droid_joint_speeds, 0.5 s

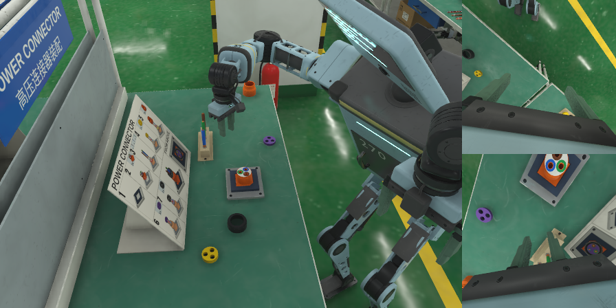R joints 78 89 -41 123 -86 97 -73, 374 -438 129, -1 1 -100, 96 28 0, 33. L joints 153 48 -83 100 -60 115 -120, 430 257 374, 0 0 -100, 0 100 0, 110. Torso joints 368. Base. Camera 882 422 898, -39 -64 -66, -84 54 -3

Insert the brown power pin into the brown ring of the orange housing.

[-0.07, 0.27, -0.02, -0.54, 0.09, -0.09, -0.73, 0.70, 0.00, 0.00, 0.00, 0.00, 0.00, 0.00, 0.00, 0.00, 0.000, 0.000, 0.000, 0.000]
